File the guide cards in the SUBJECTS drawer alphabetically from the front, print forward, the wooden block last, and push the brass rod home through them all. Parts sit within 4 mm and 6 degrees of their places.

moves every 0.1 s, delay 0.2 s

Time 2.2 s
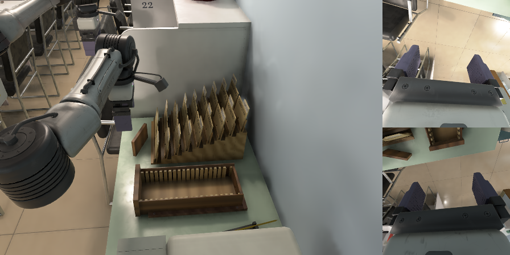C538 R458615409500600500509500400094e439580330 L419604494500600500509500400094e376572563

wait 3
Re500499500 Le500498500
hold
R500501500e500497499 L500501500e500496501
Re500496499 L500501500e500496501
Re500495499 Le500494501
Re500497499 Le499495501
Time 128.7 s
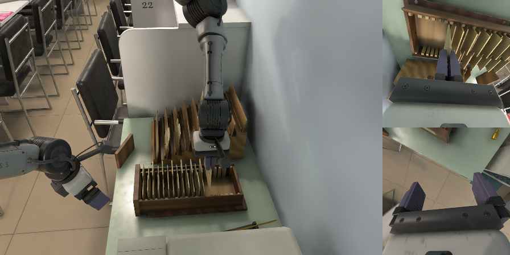C538 R439649375530592526565500424094e388560307 L515658406500600500400500492003e511563472

L500525500
L500528500
L499525500
L499518500500500500511
L500509500
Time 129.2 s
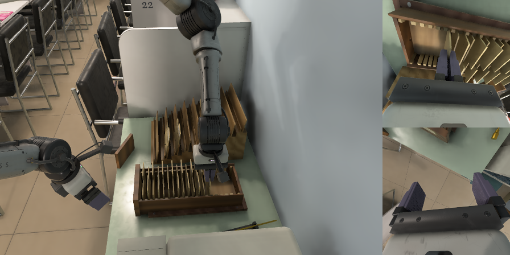C538 R439649375530592526565500424094e389560307 L515671406500600501400500492003e506569466

L501503500
hold
L500500500
hold
hold
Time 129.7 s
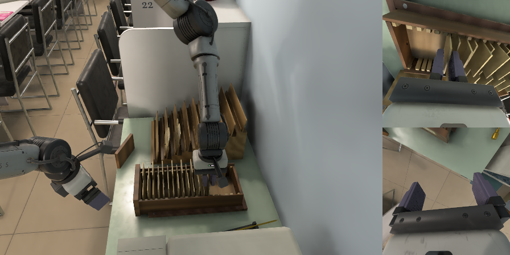C538 R439649375530592526565500424094e389560307 L515675406500600501400500492014e504572464

L500492500
L500483501
L501472507501500500500
L501467515502500501500
L501472531503500502500
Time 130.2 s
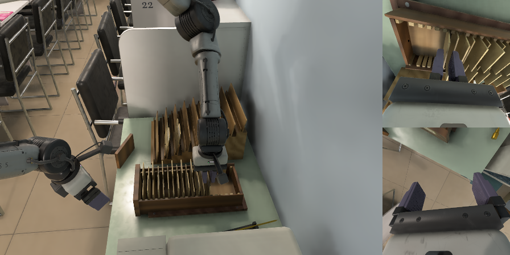C538 R439649375530592526565500424094e388560307 L515670407500600501400500492014e506570466

L501481546504500503500e510475535
L500487556504500504500
L501488556504500504500
L501489557505501504500
L501490556505501503500
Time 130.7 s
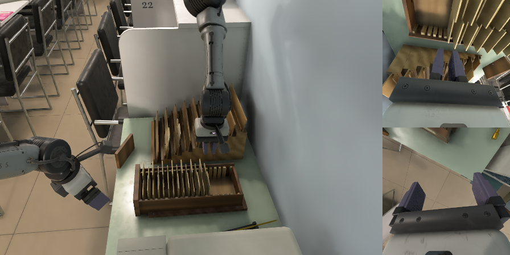C538 R439649375530592526565500424094e388560307 L516658428496600507400497492014e511558482

L501489556505500503500
L500489556505500504500
L501489556505500504500
L501489556505501504500
L501489556505501504500
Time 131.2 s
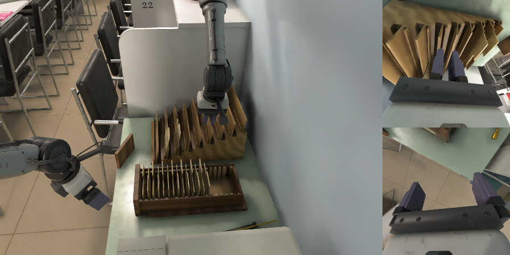C538 R439649375530592526565500424094e388560307 L517652458490598516401491492014e512544499

L501489556504500503500
L501488556505500503500
L501489555505500503500
L500491553504501504500
L500494550504501503500
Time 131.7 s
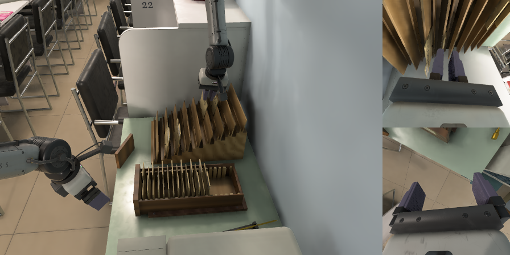C538 R439649375530592526565500424094e388560307 L518646487485596525401486492014e510531510

L499500535503500502500
L498506519502500501500
L498507506501500501500
L500503502
hold
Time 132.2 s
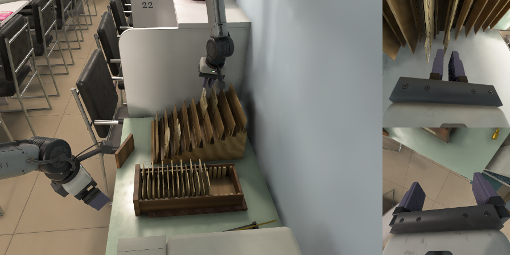C538 R439649375530592526565500424094e388560307 L518646506481594529402483492014e509525514

hold
L499503500
L498508500
L497514500
L497517499
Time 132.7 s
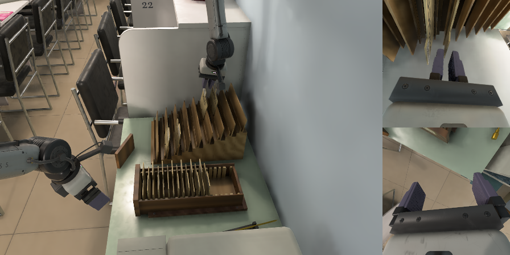C538 R439649375530592526565500424094e388560307 L518647506481594530402482492014e509526514

L498515499
L499510499
L500505500
hold
hold
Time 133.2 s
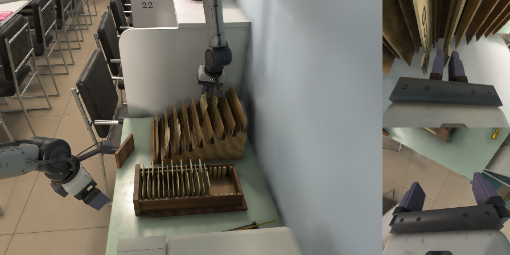C538 R439649375530592526565500424094e388560307 L517654506481593530402482491014e508533512

L500500500500500500486
hold
hold
hold
hold
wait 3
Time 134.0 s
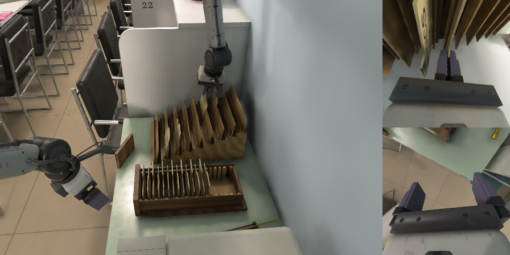C538 R439649375530592526565500424094e388560307 L517654506481593530402482492003e508533512

L500493500
L501485500
L503472497
L504464491500500499500
L504466477
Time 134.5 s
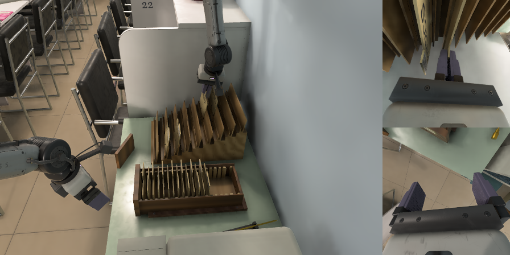C538 R439649375530592526565500424094e388560307 L517651506481593530402482492003e508531513

L503475463500500498500
L501488453500500497500
L500497449500500497500
L500503447500500497500
L501504447501500497500e509523480
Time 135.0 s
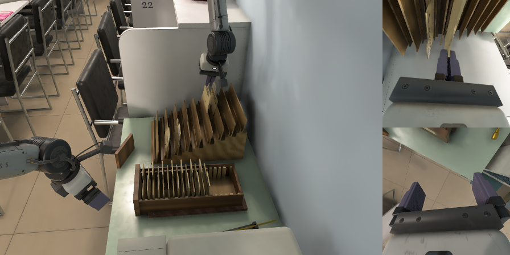C538 R439649375530592526565500424094e388560307 L518637492484594530401486492003e509522514

L501506447500500497500e509525477
L502507447500500497500
L500509448500500497500
L500510448500500497500
L501512448500500497500
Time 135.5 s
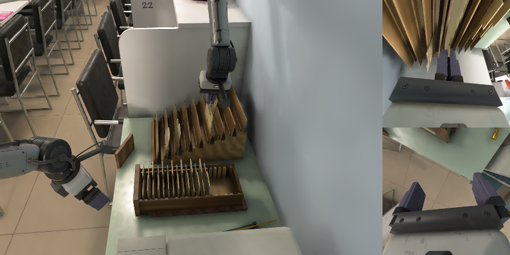C538 R439649375530592526565500424094e389560307 L518639464489595530401491492003e513535504

L501513450501500497500
L500514450501500497500
L500515451500500497500
L501518454500500497500
L501521461
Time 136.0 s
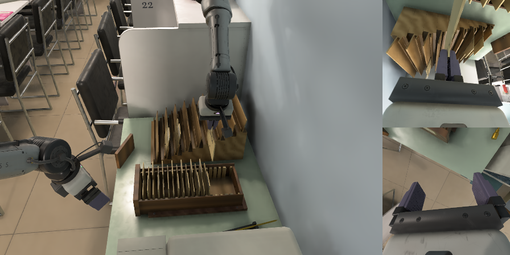C538 R439649375530592526565500424094e389560307 L518645436494595531400496491003e514551486

L500519475500500498500
L500515489
L500509498
hold
hold
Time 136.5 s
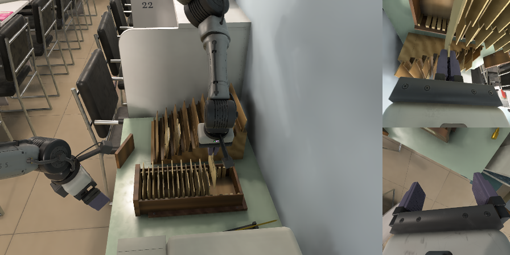C538 R439649375530592526565500424094e388560307 L518655419497595532400500491003e512562470

hold
L500507501
L500513501500501500500
L500518500
L501521500
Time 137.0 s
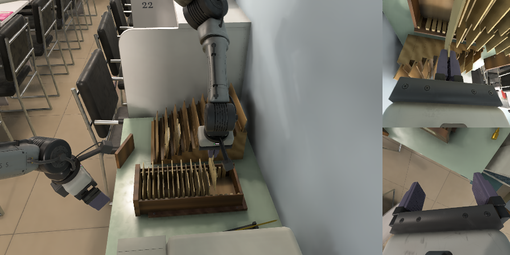C538 R439649375530592526565500424094e388560307 L518657420497595531400500491003e511563469

L500526500
L499528500
L499525500
L500518500500500500511
L501509500
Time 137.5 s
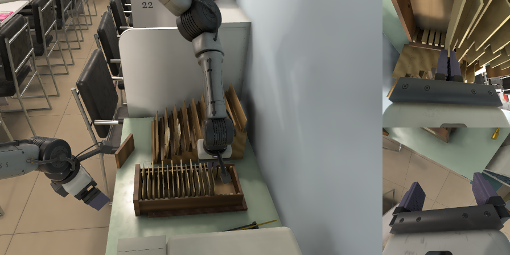C538 R439649375530592526565500424094e389560307 L518670420497595532400500492003e507569464

hold
L500500500
hold
hold
hold
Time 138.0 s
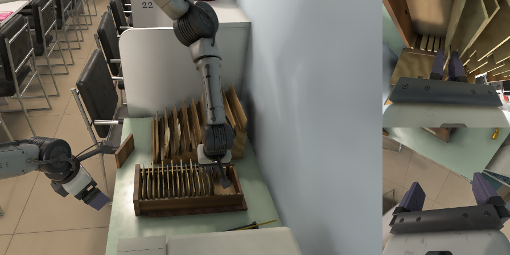C538 R439649375530592526565500424094e389560307 L518674420497595531400500492014e504572461

hold
L500494500e505494503
L500486501
L498475503499500500500
L494469508498500501500
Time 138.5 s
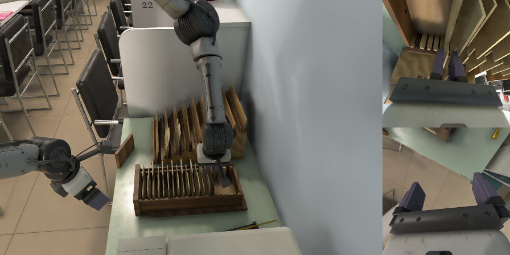C538 R439649375530592526565500424094e388560307 L517672420497595531400500492014e505571461

L485473518495499502500
L475482528493499503500
L468489536492499504500
L466492538491499505500
L467493538490499505500
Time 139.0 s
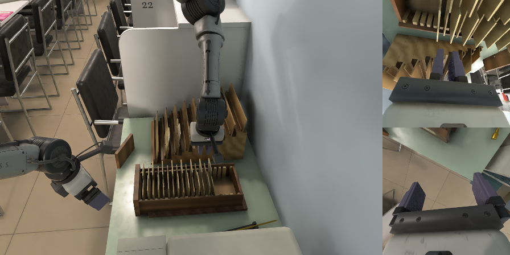C538 R439649375530592526565500424094e388560307 L510660429495597524400496492014e510562477

L467493538490499505500
L466494537490499504500e496476534
L467496536491499504500
L470505531492499504500
L476514523494500503500
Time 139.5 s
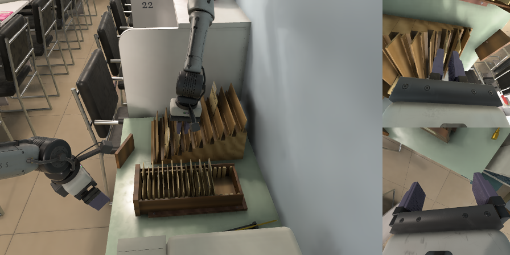C538 R439649375530592526565500424094e389560307 L493656449486599506401487491014e508551499

L484517512497500502500
L493515504499500501500
L498508500
L500503500
hold
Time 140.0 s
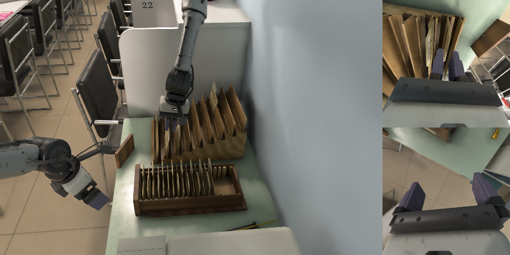C538 R439649375530592526565500424094e388560307 L484663458482598499402482492014e505550505

L500500500
hold
L499503500
L499508499
L497514499
L496517499
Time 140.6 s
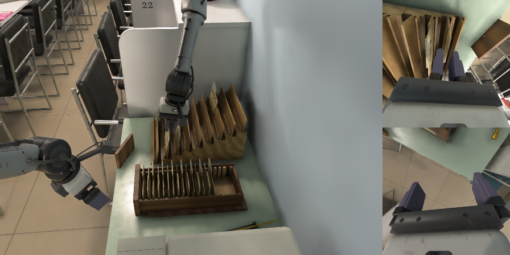C538 R439649375530592526565500424094e388560307 L484664458482598499402482492014e504551504

L497514500
L498510499
hold
hold
hold
